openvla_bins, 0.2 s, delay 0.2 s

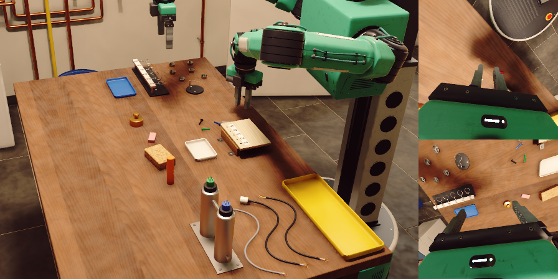R -140 -323 1743, -3 84 53, 28 52 -81, 110. L 109 -120 1810, -3 85 53, 82 33 -47, 24. Camera 1713, 4 -84 -53

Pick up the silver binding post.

128 128 128 128 128 128 255 124 130 124 127 142 137 56
